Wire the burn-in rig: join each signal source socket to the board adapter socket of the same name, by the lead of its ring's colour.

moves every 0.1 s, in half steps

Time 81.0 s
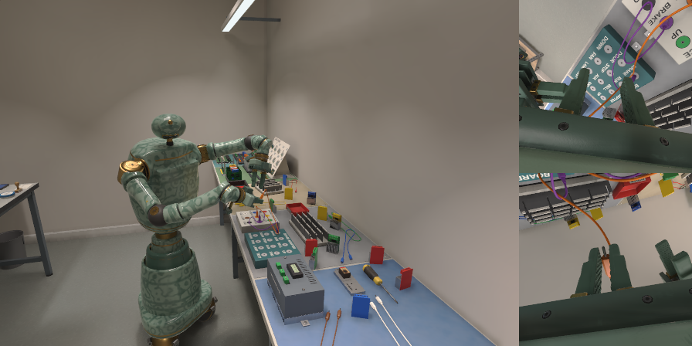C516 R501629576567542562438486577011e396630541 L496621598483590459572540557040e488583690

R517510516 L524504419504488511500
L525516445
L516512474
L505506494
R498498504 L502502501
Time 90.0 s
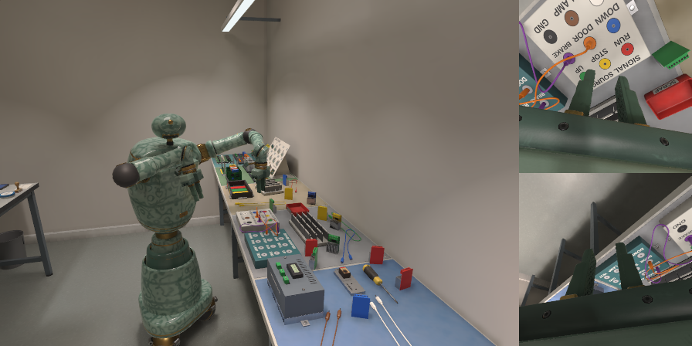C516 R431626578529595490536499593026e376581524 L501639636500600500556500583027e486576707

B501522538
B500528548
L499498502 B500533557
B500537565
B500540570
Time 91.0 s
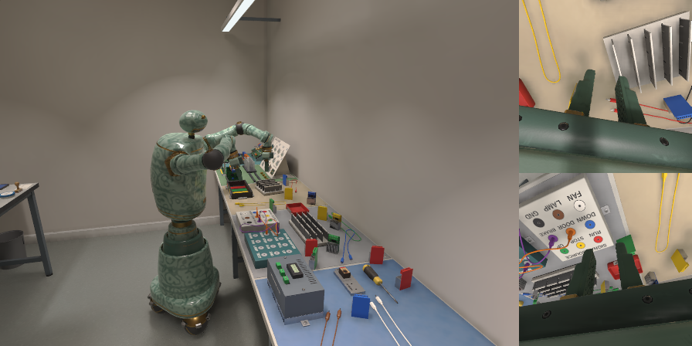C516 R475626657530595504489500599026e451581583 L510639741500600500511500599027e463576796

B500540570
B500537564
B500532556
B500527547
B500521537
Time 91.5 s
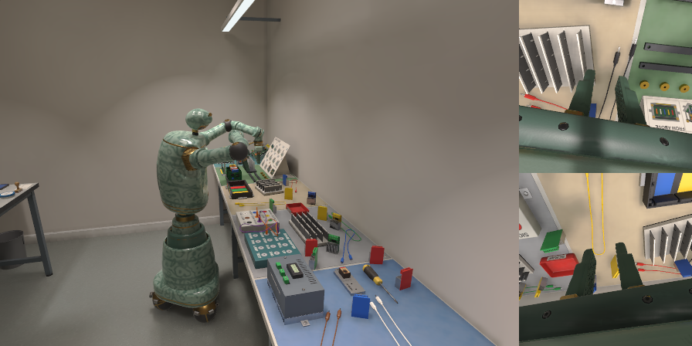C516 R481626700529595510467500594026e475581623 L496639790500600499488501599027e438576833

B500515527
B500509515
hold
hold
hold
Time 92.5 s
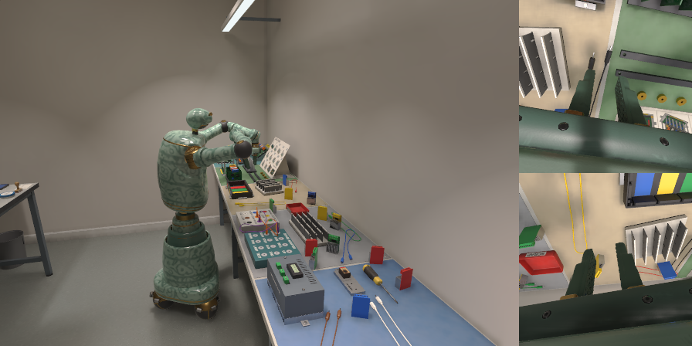C516 R482626710528595512462500592026e479581632 L490647800500600500483500598027e432580841

L495608502
L492592499
L495566498
L496534498
hold
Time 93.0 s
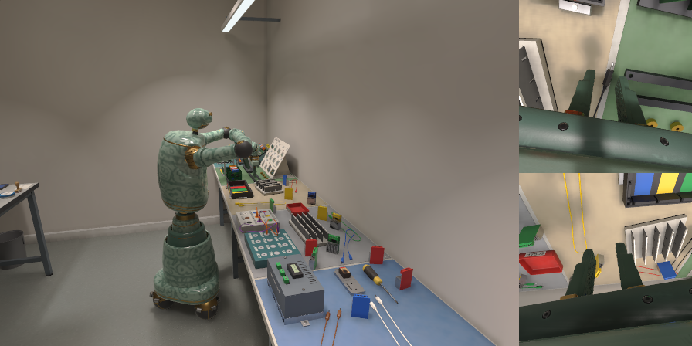C516 R482626710528595512462500592026e479581633 L489669800500600500482500598027e434591841

hold
L500498500
L502504501500500504495
L507534510498506523500
L510560518495510540500
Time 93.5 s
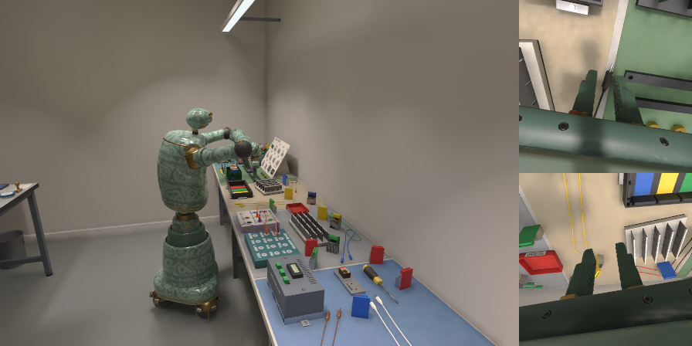C516 R482626710528595512462500592026e479581633 L490672801493600499483499599022e437593839

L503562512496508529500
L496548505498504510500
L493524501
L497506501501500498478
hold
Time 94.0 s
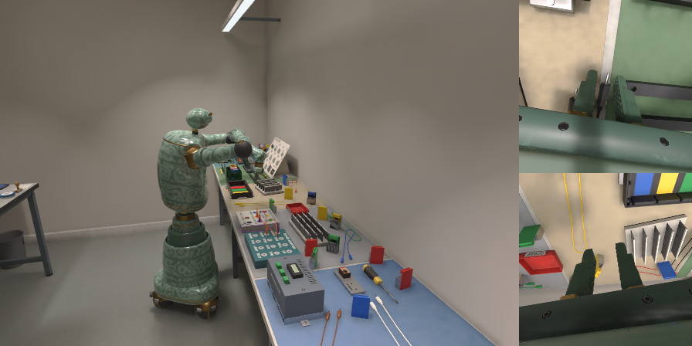C516 R482626710528595512462500592026e479581633 L490682802480598497487500599020e442601835

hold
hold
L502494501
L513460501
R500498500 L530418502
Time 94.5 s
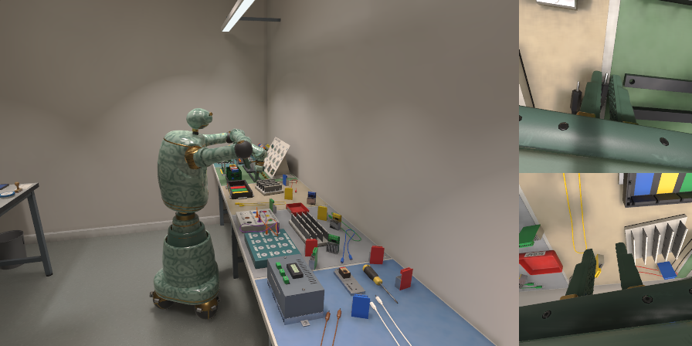C516 R482626710528595512462500592026e479581633 L492676802480598498487500599012e442599834

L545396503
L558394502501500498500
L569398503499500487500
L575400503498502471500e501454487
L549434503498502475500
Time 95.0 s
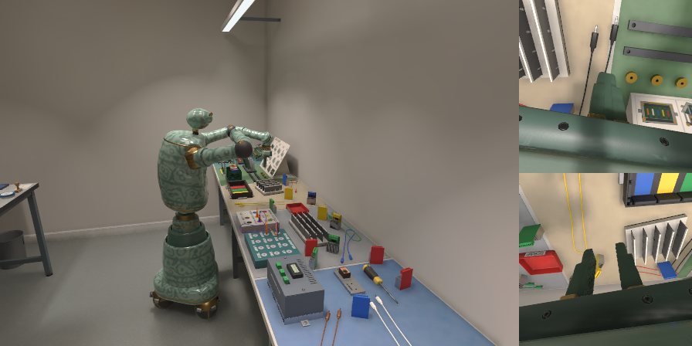C516 R482626710528595512462500592026e479581633 L510649804493600497488502599000e445586829

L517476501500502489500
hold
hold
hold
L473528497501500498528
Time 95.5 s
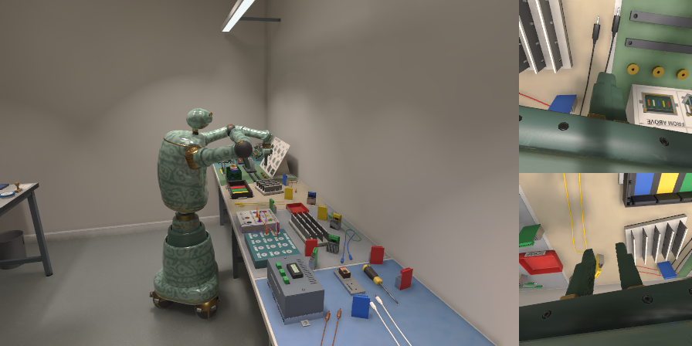C516 R482626710528595512462500592026e479581633 L510649803495600497489502599000e445585829

L447562496502498496500
L431582497502498495500
L430582495502498495500
L439572494502498495500
L456552495
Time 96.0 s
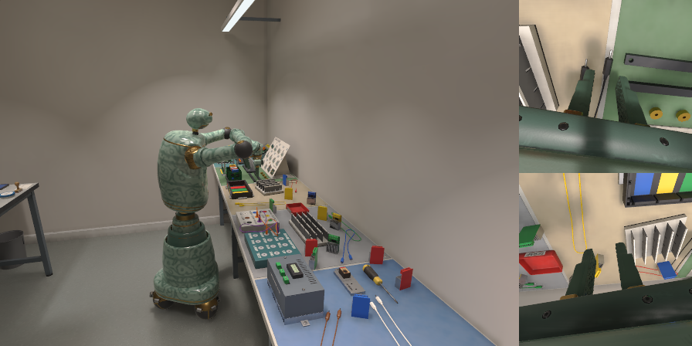C516 R482626710528595512462500592026e479581633 L493669802500600500487500599028e436592840

L475528497
hold
hold
hold
L503528503500496500494
L506556507500492500500
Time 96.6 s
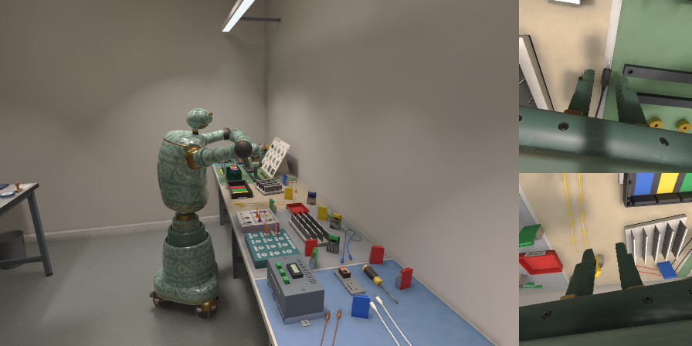C516 R482626710528595512462500592026e479581633 L492674802500600500486500599022e435595841

L504556506502494501500
L501538503
L498518499
L498504499499500497478
hold
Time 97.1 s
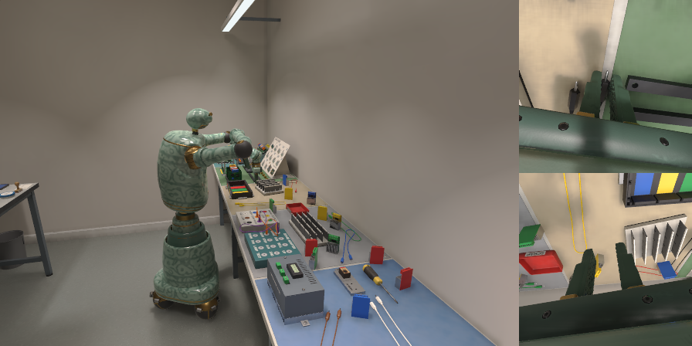C516 R482626710528595512462500592026e479581633 L492682803500600500483500599012e437600840

hold
hold
L499494502
L507458503
L519416502
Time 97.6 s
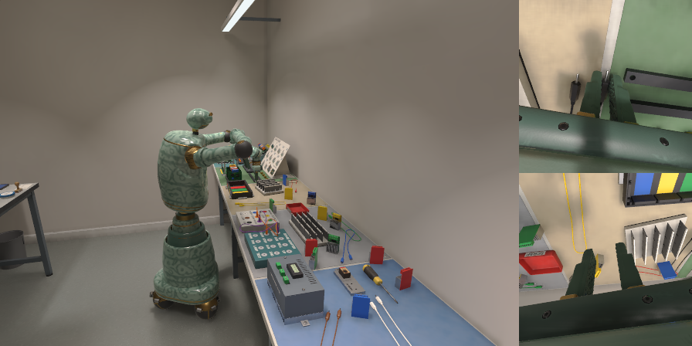C516 R482626710528595512462500592026e479581633 L494676803501600500483500599012e436598841

L537394501e512444483
L554392502
L569396503500502489500
L577398504501504474500
L582398504500506461500
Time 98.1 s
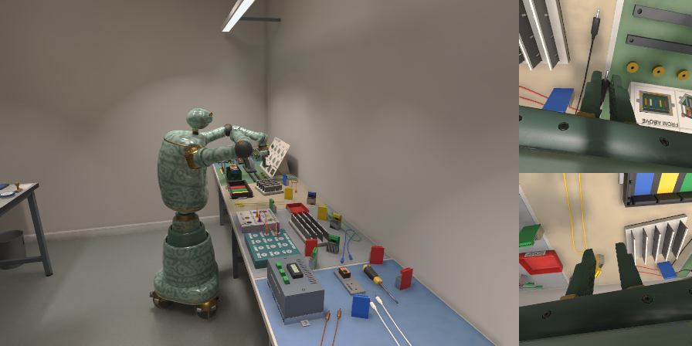C516 R482626710528595512462500592026e479581633 L511648804513599500485502599012e439585836

L585396506499506449500
L585396506500508443500
L583392505502508437500
L580386503501508435500e477488518
L573380502502508433500e477492518
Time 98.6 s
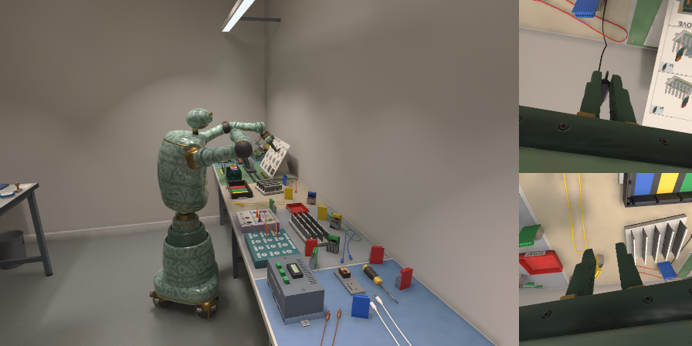C516 R482626710528595512462500592026e479581633 L533619805562578498495507600012e435581839

L562374504504508434500e479494517
L550368501505508434500
L533366500505506436500
L518362499505504441500
L507370499505502450500
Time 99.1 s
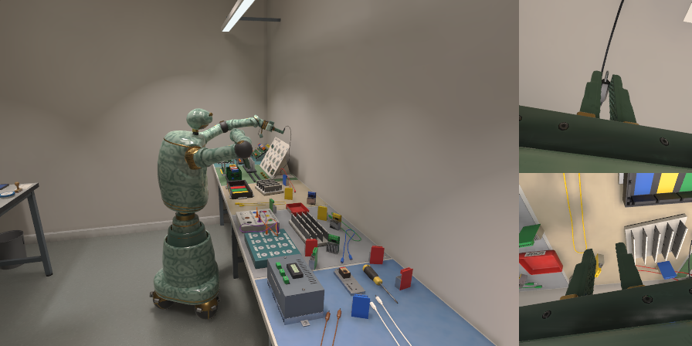C516 R482626710528595512462500592026e479581633 L543583806594534497502502600012e430580842

L505382498504502458500e493486501
L503406497502502472500
L499430497501502487500
L498446499
L498446499
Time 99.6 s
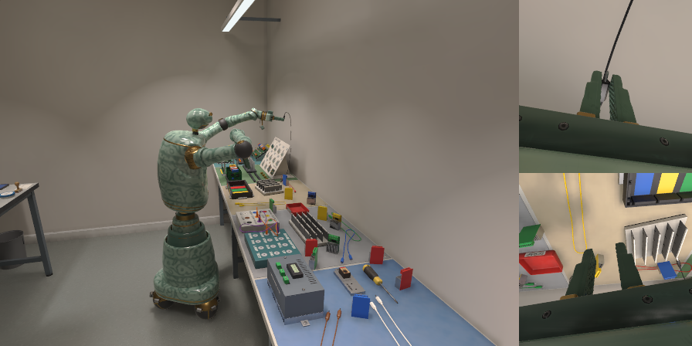C516 R482626710528595512462500592026e479581633 L544562806598518496504500600012e429575841

L498446499
L498446499
L498446499
L498442499
L498420499
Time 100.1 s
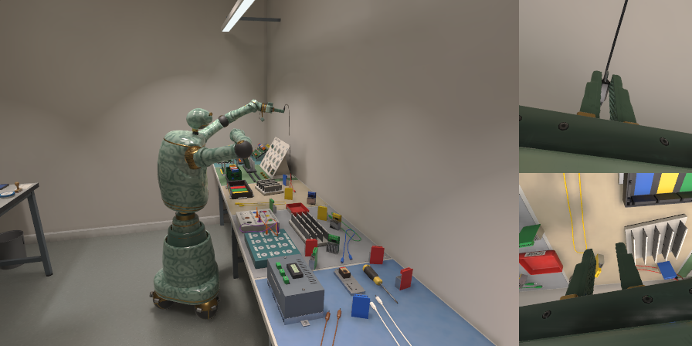C516 R482626710528595512462500592026e479581633 L544546806598518496504500600012e431568837

L497396501e511448457
L498384499
L496390498
L498434499
hold
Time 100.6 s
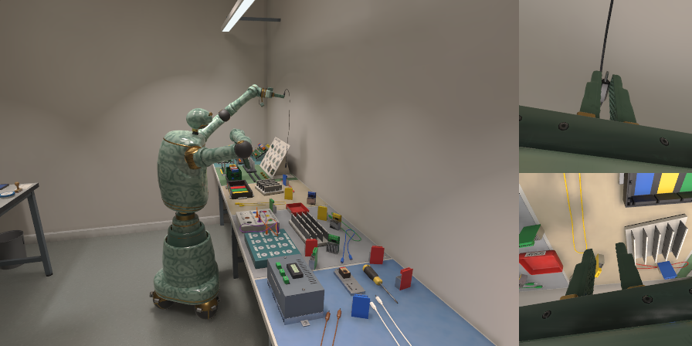C516 R482626710528595512462500592026e479581633 L544523805598518496504500600012e434557824

L499498502
hold
L498498499
hold
hold
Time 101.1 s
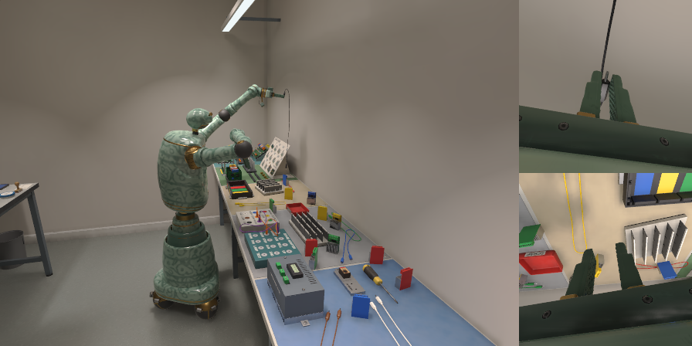C516 R482626710528595512462500592026e479581633 L544523806598518496504500600012e434557824

hold
hold
hold
hold
hold
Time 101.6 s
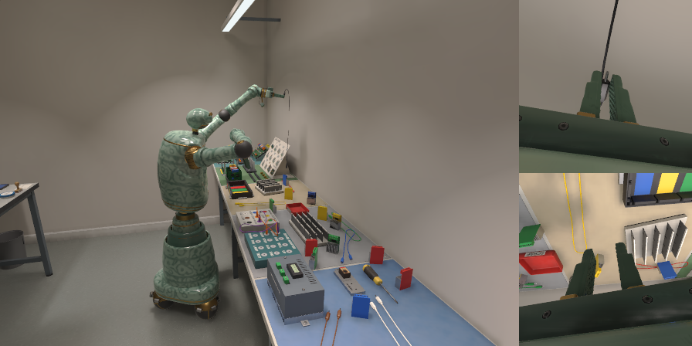C516 R482626710528595512462500592026e479581633 L544523806598518496504500600012e434557824

hold
hold
hold
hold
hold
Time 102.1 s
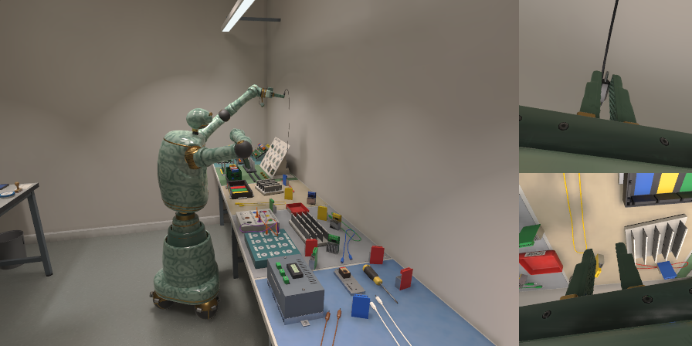C516 R482626710528595512462500592026e479581633 L544523806598518496504500600012e434557824

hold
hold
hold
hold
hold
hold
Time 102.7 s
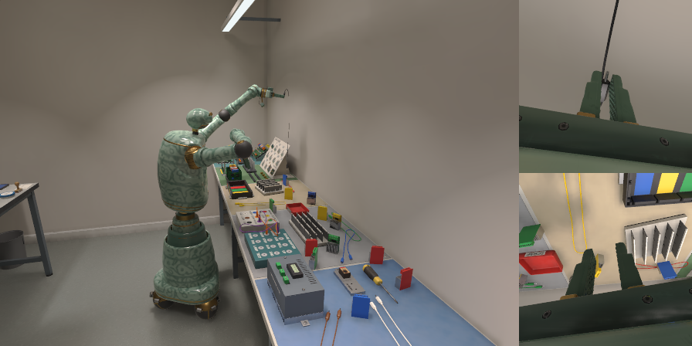C516 R482626710528595512462500592026e479581633 L544523806598518496504500600012e434557824

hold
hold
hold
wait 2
R538502517503484499540 L495498496
R580502536506466496540 L494496489
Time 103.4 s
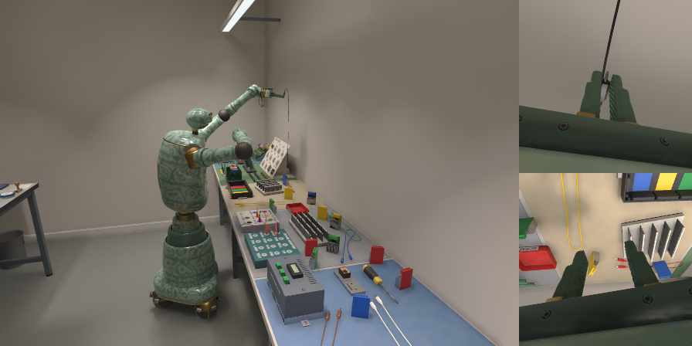C516 R487626713527595516454499589062e479583633 L543522805598517496504500600012e434557824

R604504547509450495523 L495496482500502500500
R613504551511440490500 L491496476500504500500
R615504552513440486500 L486492472500504500500
R611502550514442484500e516574538 L484490467500506500500
R594502540511456485500 L481490459500506500500
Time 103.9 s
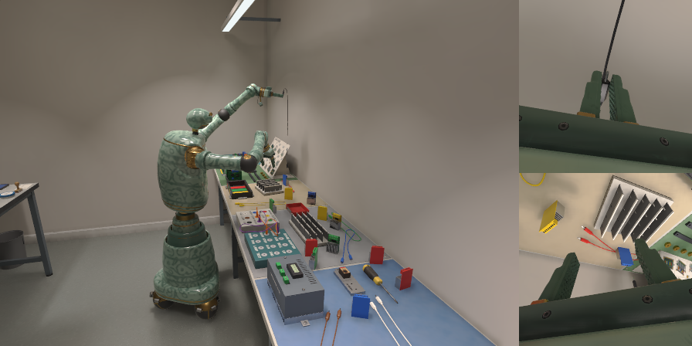C516 R517627726521590538416497554070e484602640 L541521798598518492508500600012e434556823

R570504529508472488500 L481490454500506500500
R536500516505486494500 L476488447500508500500
R511498505 L474488442500508500500e490484493
L472486435500510500500
L470486430500510500500
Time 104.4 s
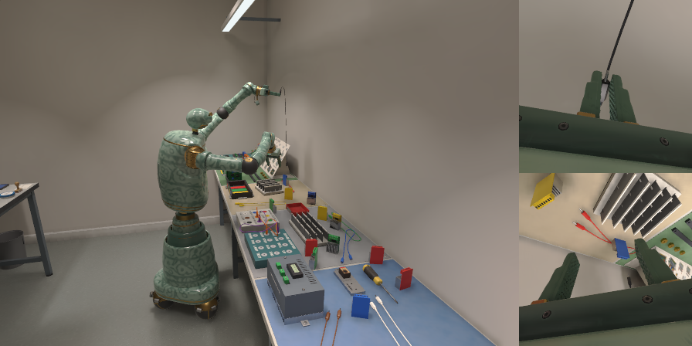C516 R524628729521588542411499546070e485606645 L535518782597518485515500599012e432552821

L471486428500510500500
L470486430500510500500
L472486435498510499500
L473486438498510499500
L476488445500508500500
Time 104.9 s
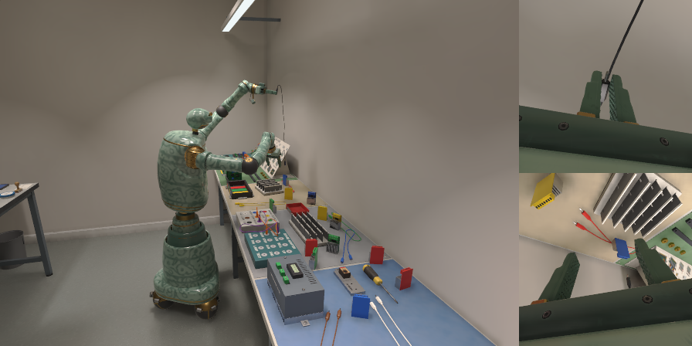C516 R524628729521588542411499546070e485606644 L528515764596517477524501597012e432548817

L478490451501506498500
L481492459501506498500e496486485
L483492464500506500500
L487492470500504500500
L489494475500504500500
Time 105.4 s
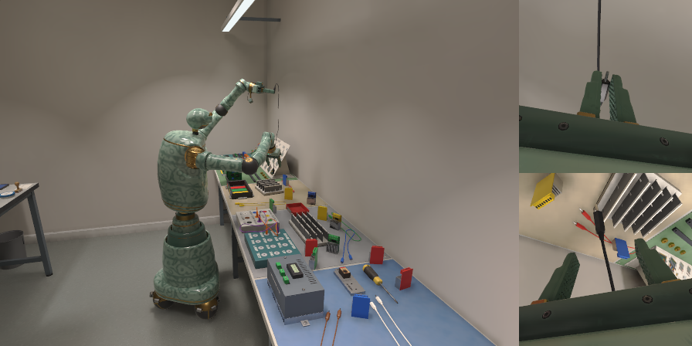C516 R524628729521588542411499546070e485606644 L524513754595517472528500596012e431545812

L490496482
L492496488500502500500
hold
L497498497
hold
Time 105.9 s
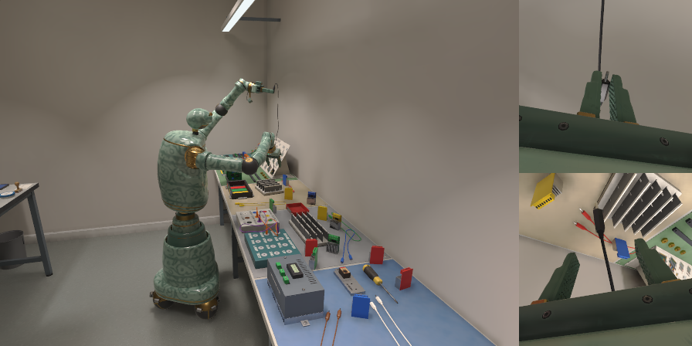C516 R524628729521588542411499546070e485606644 L523513751594517471529500596012e431545811

hold
hold
hold
hold
hold
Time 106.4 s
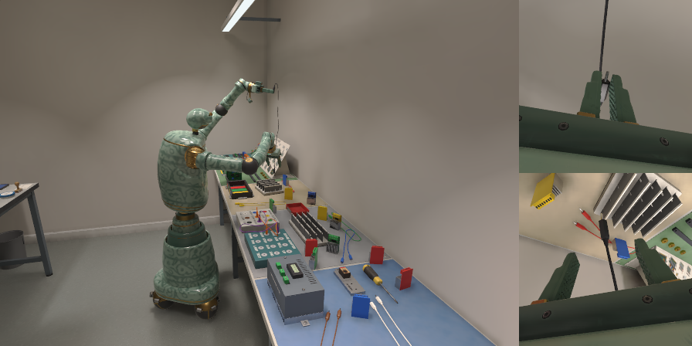C516 R524628729521588542411499546070e485606644 L523513751594517471529500596012e431545811

hold
hold
hold
hold
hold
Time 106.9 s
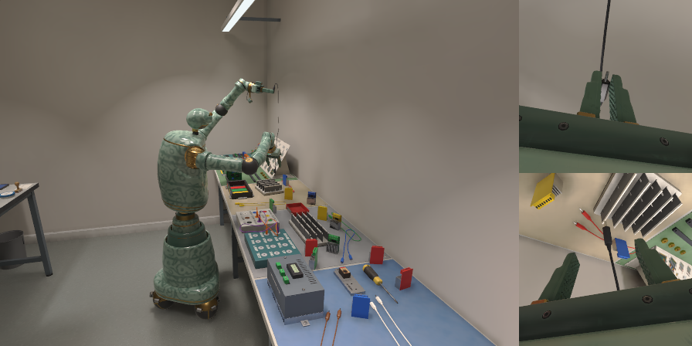C516 R524628729521588542411499546070e485606644 L523513751594517471529500596012e431545811

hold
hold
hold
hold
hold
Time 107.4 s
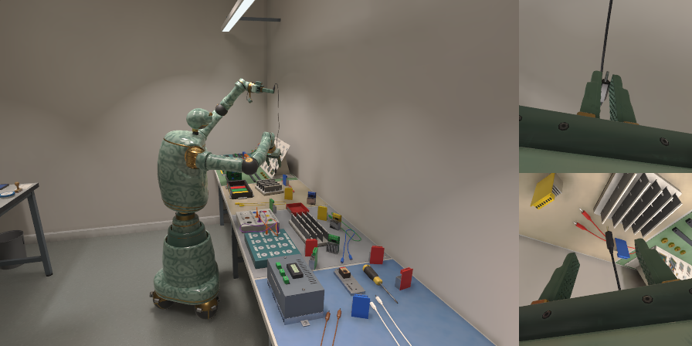C516 R524628729521588542411499546070e485606644 L523513751594517471529500596012e431545811

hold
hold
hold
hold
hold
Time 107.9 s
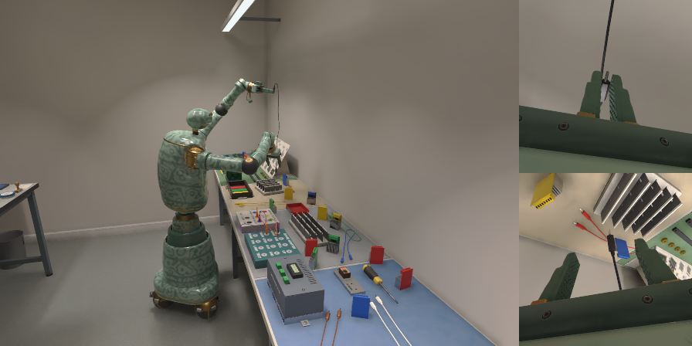C516 R524628729521588542411499546070e485606644 L523513751594517471529500596012e431545811

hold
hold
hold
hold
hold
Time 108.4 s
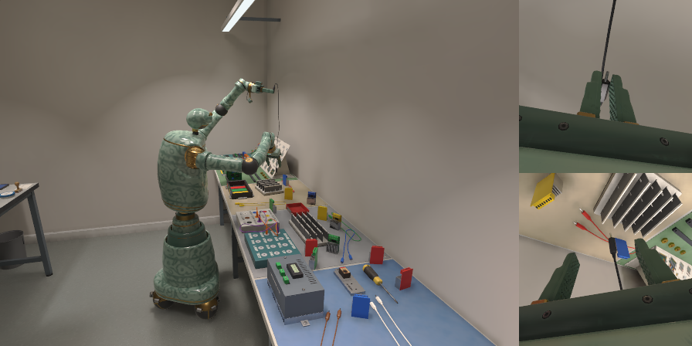C516 R524628729521588542411499546070e485606644 L523513751594517471529500596012e431545811

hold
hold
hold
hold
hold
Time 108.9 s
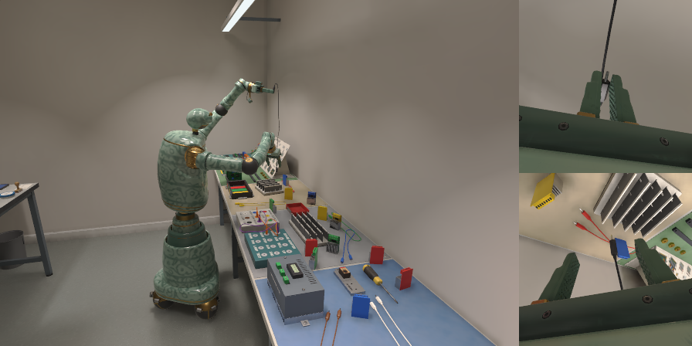C516 R524628729521588542411499546070e485606644 L523513751594517471529500596012e431545811

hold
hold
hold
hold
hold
